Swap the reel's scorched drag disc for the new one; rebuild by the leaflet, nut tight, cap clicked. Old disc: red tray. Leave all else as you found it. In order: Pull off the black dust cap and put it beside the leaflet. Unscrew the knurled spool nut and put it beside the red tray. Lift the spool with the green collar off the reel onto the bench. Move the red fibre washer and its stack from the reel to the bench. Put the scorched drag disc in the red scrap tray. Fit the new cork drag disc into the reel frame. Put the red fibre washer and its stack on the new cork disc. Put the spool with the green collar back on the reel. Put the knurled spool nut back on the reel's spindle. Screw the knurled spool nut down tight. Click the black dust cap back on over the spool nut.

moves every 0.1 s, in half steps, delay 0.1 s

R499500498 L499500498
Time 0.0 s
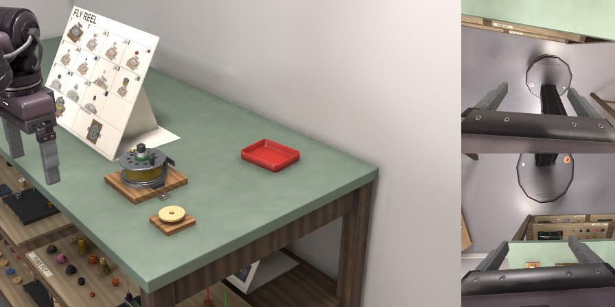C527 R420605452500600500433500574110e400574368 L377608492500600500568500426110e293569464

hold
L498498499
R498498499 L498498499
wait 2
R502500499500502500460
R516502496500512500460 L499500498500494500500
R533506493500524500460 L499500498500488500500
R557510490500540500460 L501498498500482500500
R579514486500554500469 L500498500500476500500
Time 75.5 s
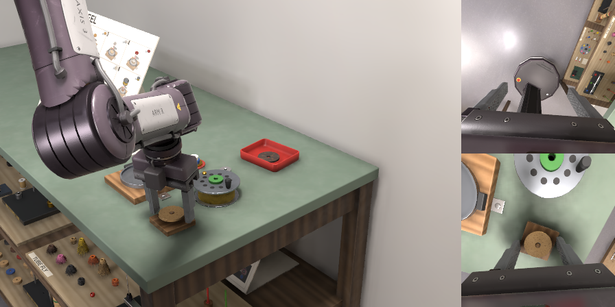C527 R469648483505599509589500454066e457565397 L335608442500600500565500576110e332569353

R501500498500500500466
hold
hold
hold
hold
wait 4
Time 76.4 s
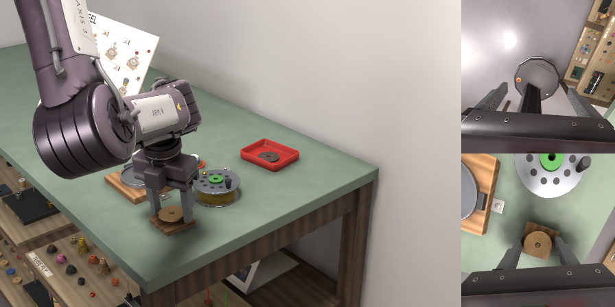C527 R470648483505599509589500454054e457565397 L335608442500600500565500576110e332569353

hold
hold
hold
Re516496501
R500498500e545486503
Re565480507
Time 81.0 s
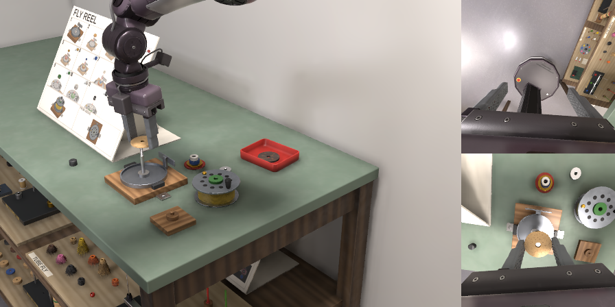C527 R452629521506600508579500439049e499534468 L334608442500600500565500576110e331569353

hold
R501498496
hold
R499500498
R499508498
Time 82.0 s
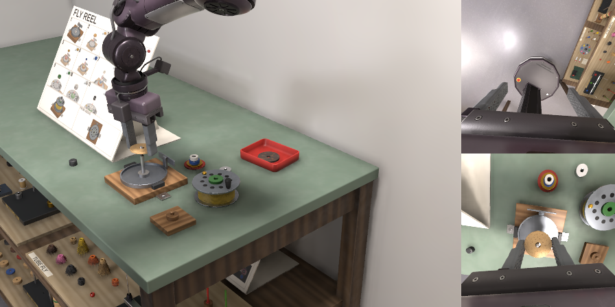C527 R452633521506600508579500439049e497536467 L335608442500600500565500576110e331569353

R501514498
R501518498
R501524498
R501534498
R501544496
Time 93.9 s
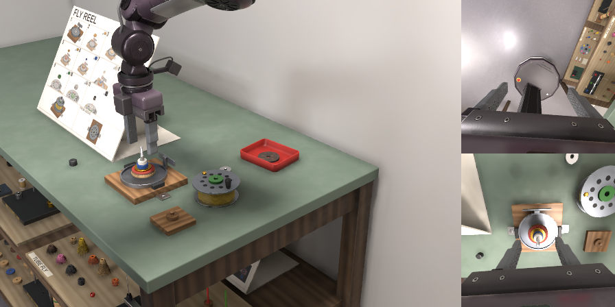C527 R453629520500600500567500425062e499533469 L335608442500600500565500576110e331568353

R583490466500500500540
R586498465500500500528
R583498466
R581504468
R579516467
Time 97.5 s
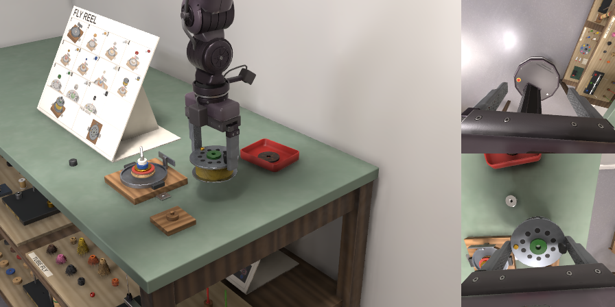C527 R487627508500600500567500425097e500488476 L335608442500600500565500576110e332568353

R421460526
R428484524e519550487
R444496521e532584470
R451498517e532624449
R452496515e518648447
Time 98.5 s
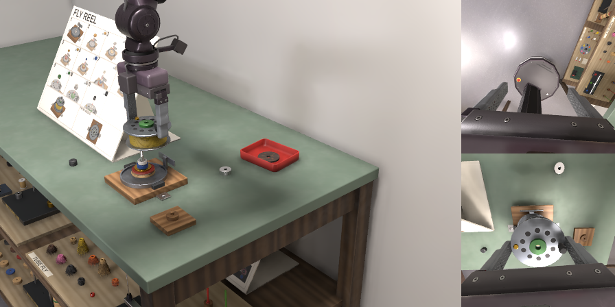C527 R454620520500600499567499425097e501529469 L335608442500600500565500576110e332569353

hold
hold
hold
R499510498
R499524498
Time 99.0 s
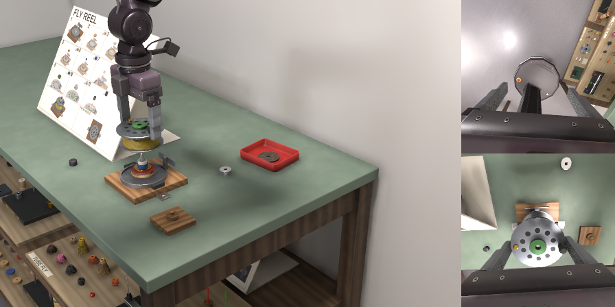C527 R452621521500600500567500425097e499530470 L335607442500600500565500576110e331569353

R499536498
R499540496
R499532496
R499520498
R499514498
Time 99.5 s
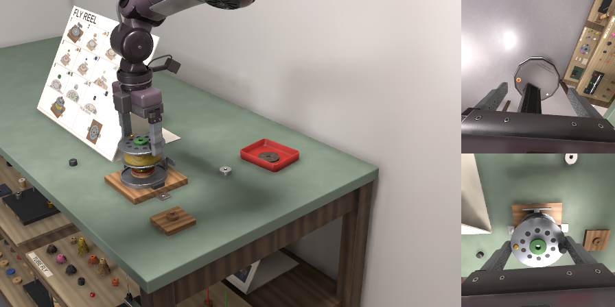C527 R451631521500600500567500425097e497535469 L335608442500600500565500576110e331569353

R499514498
R499514498
R499514498
R501514498
R501514498
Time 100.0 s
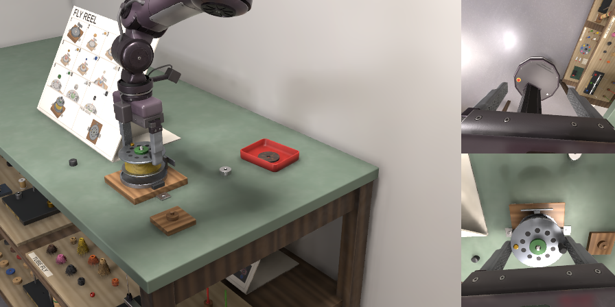C527 R451636521500600500567500425097e496537469 L335608442500600500565500576110e331569353

R501512498
R501512498
hold
R501498498
hold
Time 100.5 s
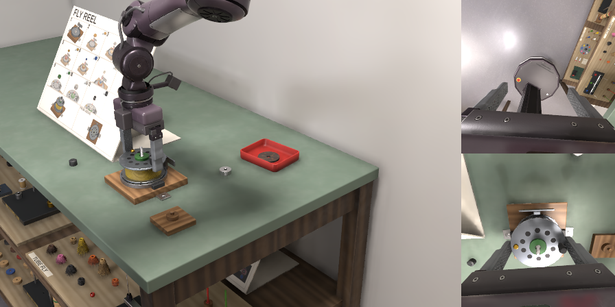C527 R451639521500600500567500425097e495539469 L335608442500600500565500576110e331569353

hold
R501498498500500500513
hold
hold
hold
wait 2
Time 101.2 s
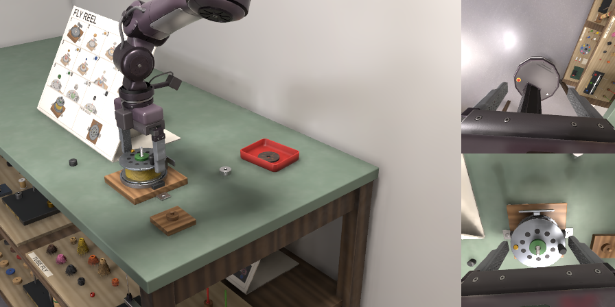C527 R452639521500600500567500425110e495539469 L335608442500600500565500576110e331569353

R499488498
R499470498
R508452500500498500460
R525440501500494500460
R550448509500492500460
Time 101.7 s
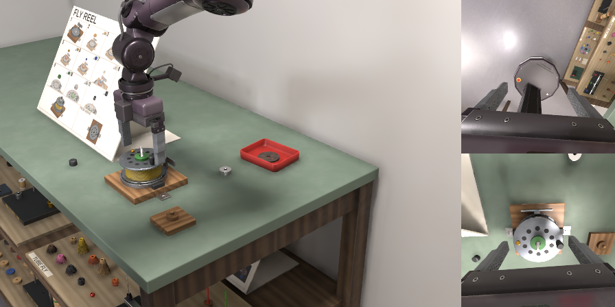C527 R452633521500600500567500426110e497535469 L335608442500600500565500576110e331569353

R575474514498490499500
R588494518500488500460
R592500521500486500460
R592506519500486500466
R590514519500486500500
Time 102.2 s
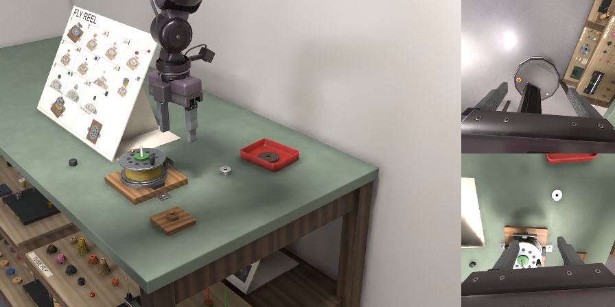C527 R473627526500600500575500434069e503522469 L335608442500600500565500576110e331569353

R583528516500484500500
R569550512500484500500
R548558508501486498500
R524550503502490499500
R506532500502494499500
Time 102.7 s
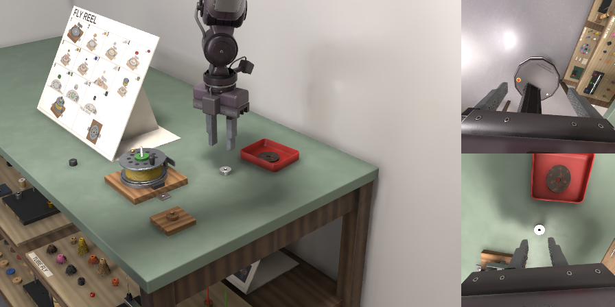C527 R494637531500600499584500445036e501527470 L335608442500600500565500576110e331569353

hold
hold
R499498496500500500500
hold
R499498498
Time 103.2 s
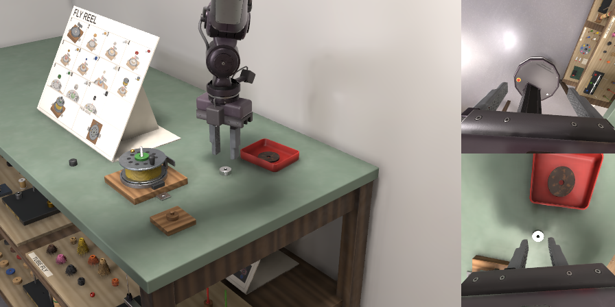C527 R495642531500600500585500447036e499531470 L335608442500600500565500576110e331569353

R498508499
R499526498
R499536498
R499536496
R497528497
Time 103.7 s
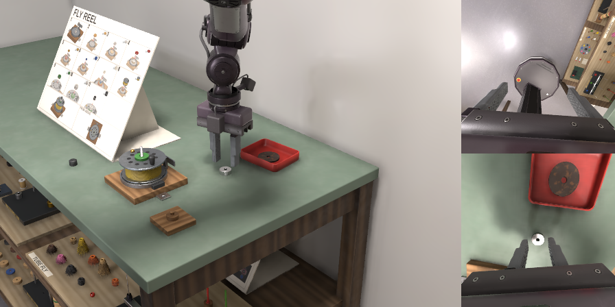C527 R495647531500600500585500447036e497535471 L335608442500600500565500576110e331569353

R499516498
R501506498
hold
hold
R499498496500500500473
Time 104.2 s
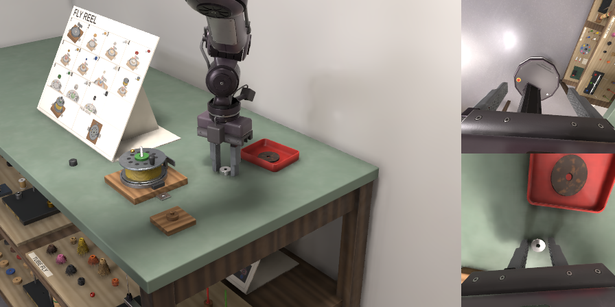C527 R495652531500600500585500447036e494538471 L335608442500600500565500576110e331569353

hold
hold
hold
hold
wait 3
R499482498
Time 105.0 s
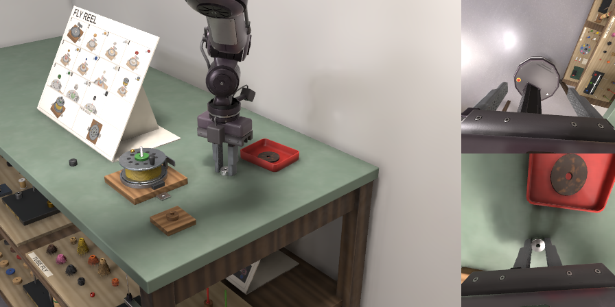C527 R495652531500600500585500447023e494538471 L335608442500600500565500576110e331569353

R499460498
R499432498500494500500
R493412496500486500500
R480410492500476500500
R460422488500466500500
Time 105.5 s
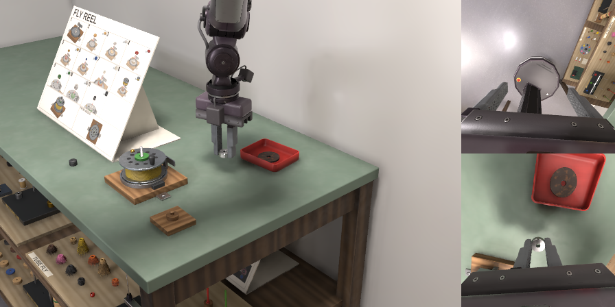C527 R493636531500600500589500454023e502523469 L335608442500600500565500576110e331569353

R436446483500464500500
R416468479499464502500
R404484478500464500500
R401494476500466500500
R399500474500468500500
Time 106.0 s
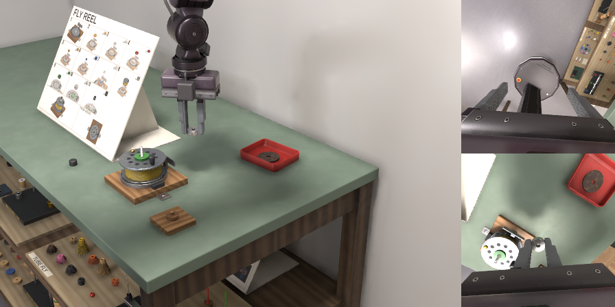C527 R475626527500600500599500484023e504518470 L335608442500600500565500576110e331569353

R401500475500468500500
R423506479500474500500
R448512486500480500500
R473508492499488502500
hold
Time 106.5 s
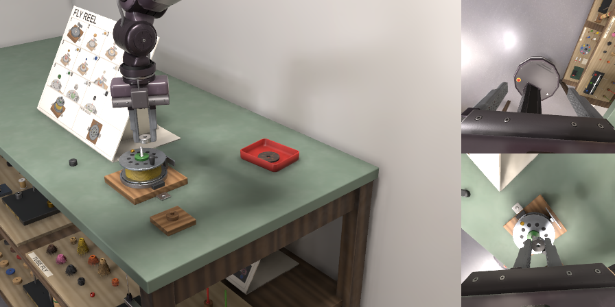C527 R452627521500600500599500511023e499529472 L335608442500600500565500576110e331569353

hold
hold
R497506495
R497514495
R499518498
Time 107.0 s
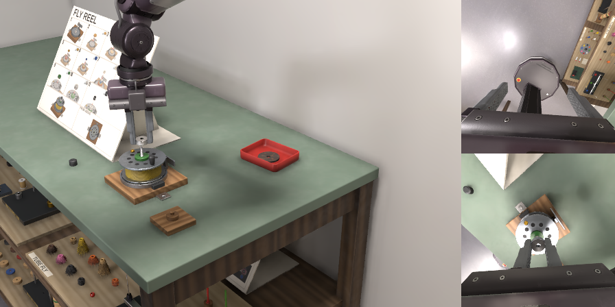C527 R451629521500600500599500512023e498530472 L335608442500600500565500576110e331569353

R501516498
R501516498
R501514498
R501508498
R501504498
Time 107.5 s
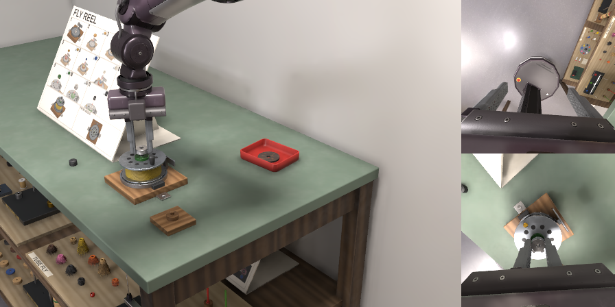C527 R451633521500600500599500512023e497533472 L335608442500600500565500576110e331569353

hold
hold
hold
R502502499501538498500
R502502499501576498500e495520490
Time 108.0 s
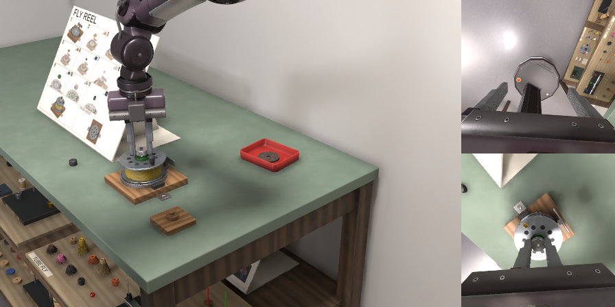C527 R451634521500600500600500508023e497533472 L335608442500600500565500576110e331569353

R501502498500592500500
R501502498500596500500
R501502498501598498500
R501502498501600498500
R501502498502600501500
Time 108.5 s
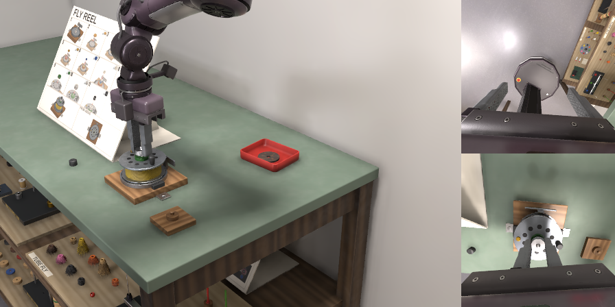C527 R451634521500600500562500421023e496538468 L335608442500600500565500576110e331569353

R501502498502600501500
R501502498500600500500
R500502500500598500500
R500502500501598498500
R500502500501600498500e493512494
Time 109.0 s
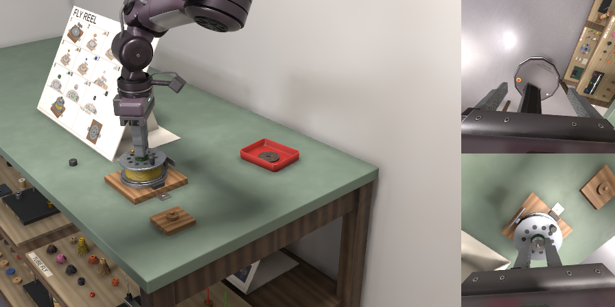C527 R451634521500600500482500402023e495542466 L335608442500600500565500576110e331569353

R500502500502600501500
R500502500502600501500e500502500
R500502500500600500500e499500504
R502502501500598500500e499498502
R502502501502598499500e498502499
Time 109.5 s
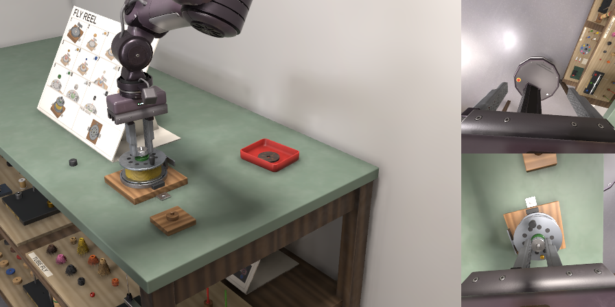C527 R451634521500600499410499457023e494544465 L335608442500600500565500576110e331569353

R502502501502600499500e499500502
R502502501502600501500
R502502501500596500500
R502502501501578498500
R502502501502556499511
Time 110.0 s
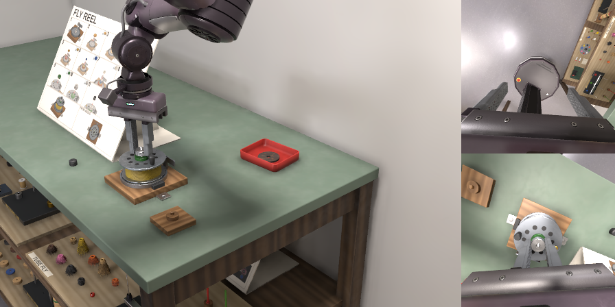C527 R451634521500600499411500545023e493545464 L335608442500600500565500576110e331569353

R502502501502532499500
hold
R502502501500502500500
hold
hold
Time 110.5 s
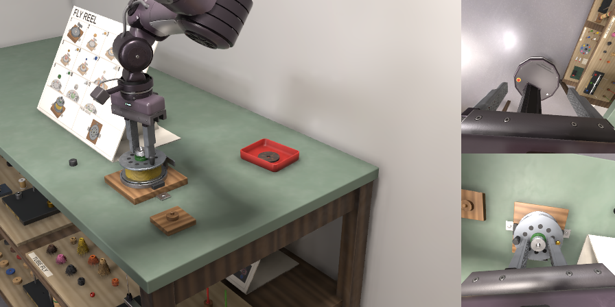C527 R452635521500600499421500562034e492547463 L335608442500600500565500576110e331569353

R497496495501492498500
R499496496500458500500
R499496498500422500500
R500498500500404500500
R500498500500396500500
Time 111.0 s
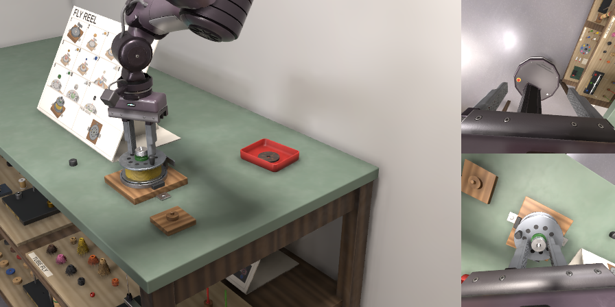C527 R451634521500600500403500525034e494545464 L335608442500600500565500576110e331569353

R501498498500394500500
R499498498500394500500
R497498495500392500500
R499496498500392500500
R499498498500394500500
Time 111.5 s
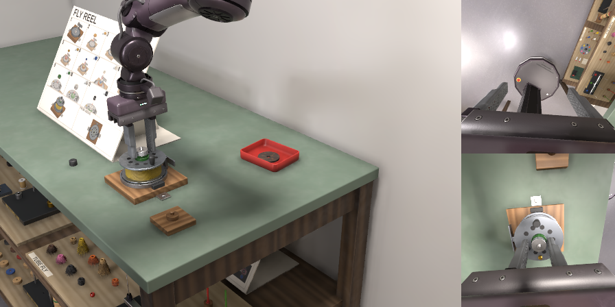C527 R451634521500600500429500430034e496539468 L335608442500600500565500576110e331569353

R501498498500394500500
R501498498500392500500
R499498498500394500500
R499498498500394500500
R499498498500392500500
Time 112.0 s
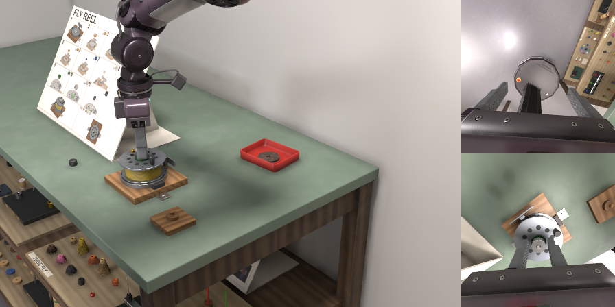C527 R451634521500600500524500403034e497534471 L335608442500600500565500576110e331569353

R499498498500392500500
R499498498500394500500
R499498498500394500500
R499498498500394500500
R501498498500394500500
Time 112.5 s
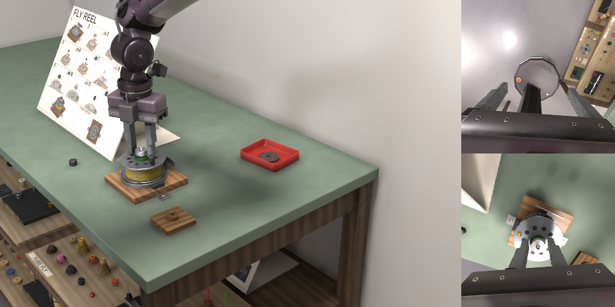C527 R451634521500600500596500471034e497530473 L335608442500600500565500576110e331569353

R501498498500394500500
R499498498500394500500
R499498498500396500500
R499496498500416500500
R499498498500440500500
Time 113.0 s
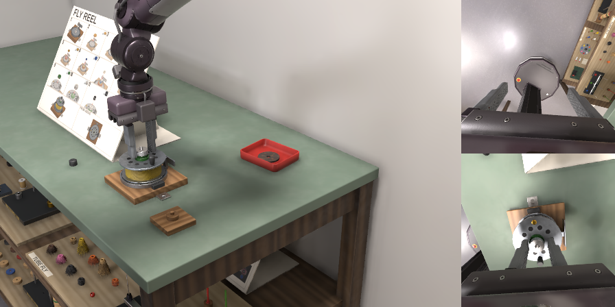C527 R451634521500600500576500565034e497528475 L335608442500600500565500576110e331569353

R499498498500468500500
hold
hold
R501498498500500500475
hold
hold
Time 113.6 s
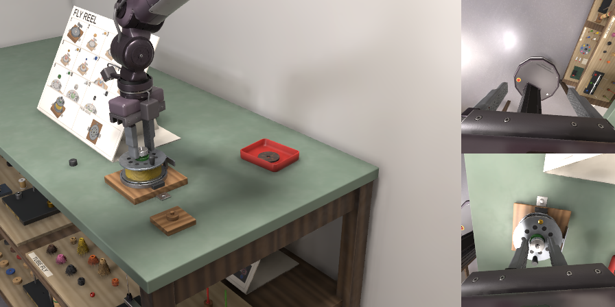C527 R451634521500600500561500579034e497527476 L335608442500600500565500576110e331569353

hold
hold
hold
hold
hold
R502498501502542499500
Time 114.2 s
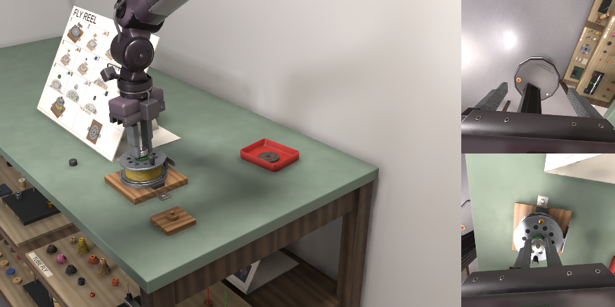C527 R451634521500600499561501579023e497527476 L335608442500600500565500576110e331569353

R502498501502584499500
R502498501501600498500
R502498501501606498500
R502498501502608499500
R502498501502608499500
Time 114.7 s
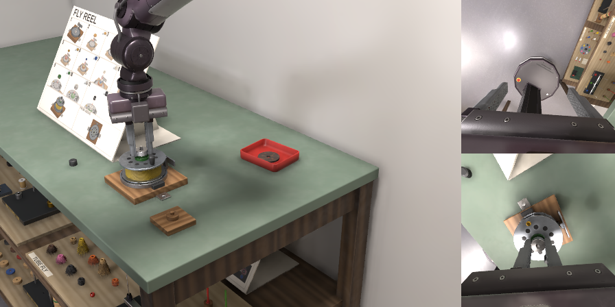C527 R451634521500600499598501520023e497529475 L335608442500600500565500576110e331569353

R502498501501610498500
R502498501501610498500
R502498501502608499500
R502498501501608498500
R502498501501610498500
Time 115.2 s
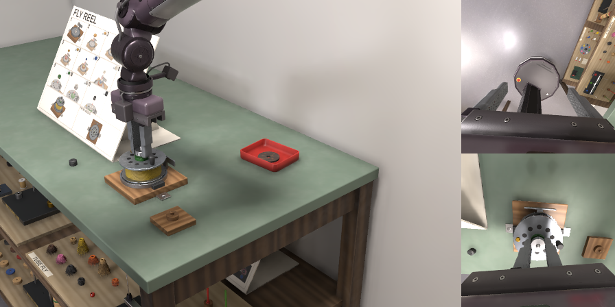C527 R451634521499600500559500419023e497532472 L335608442500600500565500576110e331569353

R502498501501610498500
R502498501501608498500
R502498501501608498500
R502498501501608498500
R502498501501610498500
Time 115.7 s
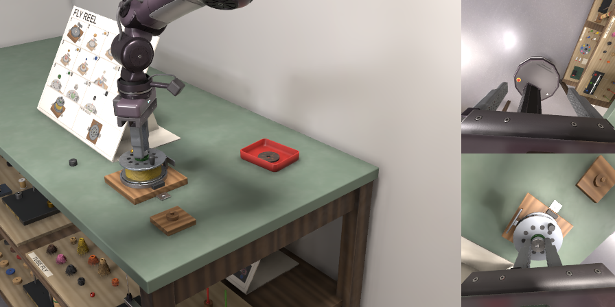C527 R451634521499600500471500404023e497535470 L335608442500600500565500576110e331569353

R502498501501610498500
R502498499501608498500
R502496499501608498500
R502496499501608498500
R502496501502608499500
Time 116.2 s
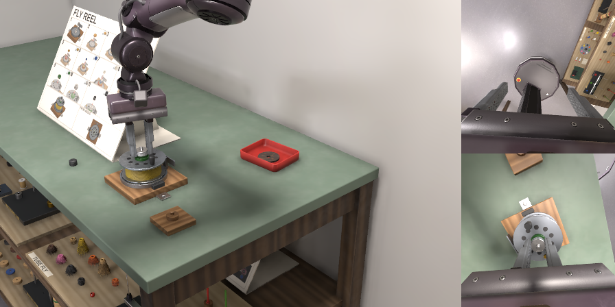C527 R451634521500600499401500487023e495541466 L335608442500600500565500576110e331569353

R502496501502606499500
R502496501501586498500
R502496501501562498511e489522488
R502496499502534499500
hold
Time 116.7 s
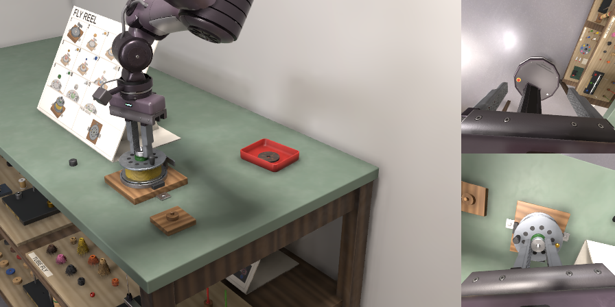C527 R451634521500600499418500558023e493546463 L335608442500600500565500576110e331569353

hold
R499498498500500500500
hold
R499498498500494500500
R499498498500462500500
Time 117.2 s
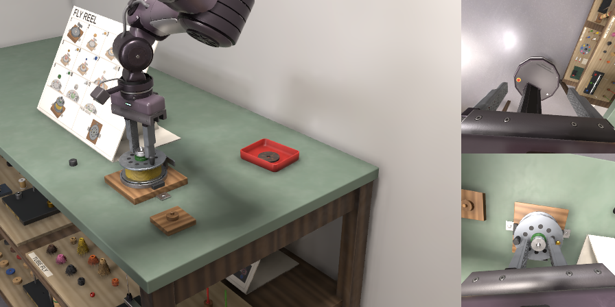C527 R451634521500600500421500561034e493546462 L335608442500600500565500576110e331569353

R499498498500426500500
R499498498500408500500
R501498498500402500500
R499498498500398500500
R499496498500398500500
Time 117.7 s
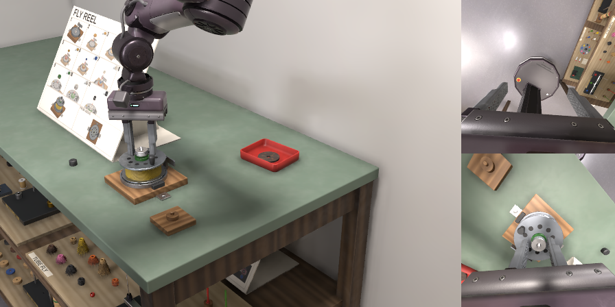C527 R451634521500600500400500499034e495542465 L335608442500600500565500576110e331569353

R499498498500400500500
R499498498500400500500
R499498498500400500500
R499496498500400500500
R501498496500398500500
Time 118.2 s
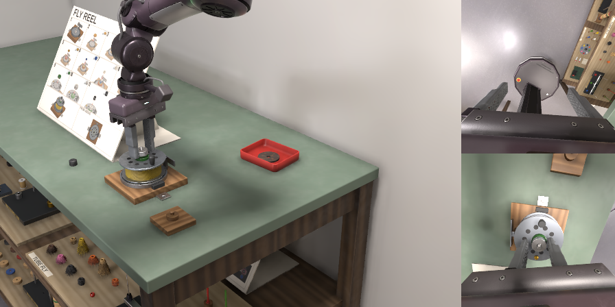C527 R451634521500600500454500411034e496536470 L335608442500600500565500576110e331569353

R501498498500398500500
R499498498500400500500
R499498498500400500500
R499498498500400500500
R499498498500398500500
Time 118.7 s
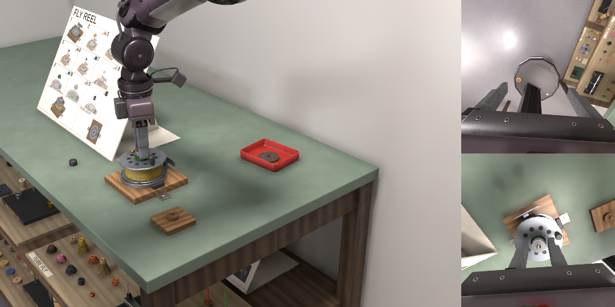C527 R451634521500600500547500412034e497532472 L335608442500600500565500576110e331569353

R501498498500398500500
R499498498500400500500
R499498498500400500500
R499498498500400500500
R499498498500400500500
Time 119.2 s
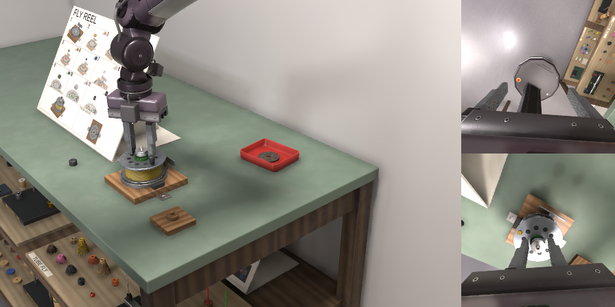C527 R451634521500600500600500490034e497529474 L335608442500600500565500576110e331569353

R499496498500402500500
R499496498500420500500
R499498498500444500500
R501498498500470500500
hold
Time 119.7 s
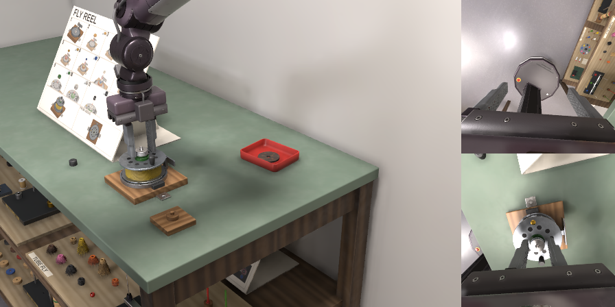C527 R451634521500600500582500557034e497528475 L335608442500600500565500576110e331569353

hold
R499498498500500500475
hold
hold
hold
hold
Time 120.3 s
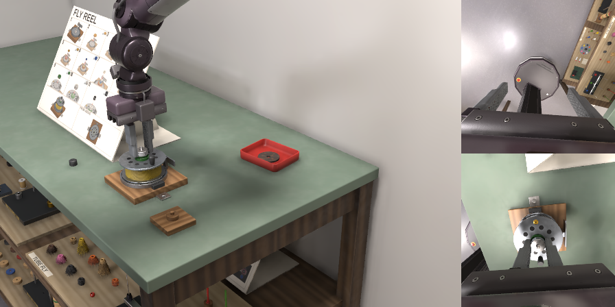C527 R451634521500600500579500561025e497528476 L335608442500600500565500576110e331569353

hold
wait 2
R502498499502540501500
R502498499502580501500
R502498499500596500500
R502498499500600500500
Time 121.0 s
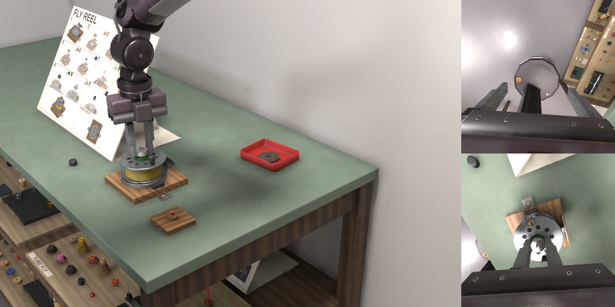C527 R451634521500600500594500535025e497528475 L335608442500600500565500576110e331569353

R501498498501602498500
R501498498501604498500
R501498498502602501500
R501498498501600498500
R501498498501600498500
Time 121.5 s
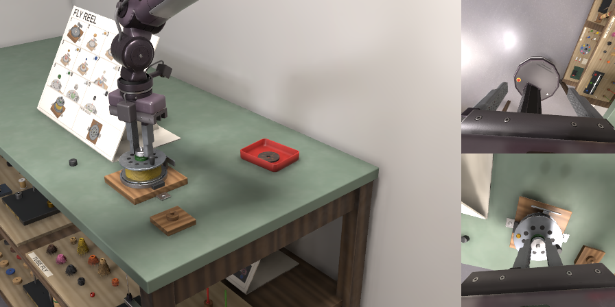C527 R451634521499600500581501442025e497530473 L335608442500600500565500576110e331569353

R501498498502602501500
R501498498500602500500
R500498500501600498500
R500498500501600498500
R500498500502602501500
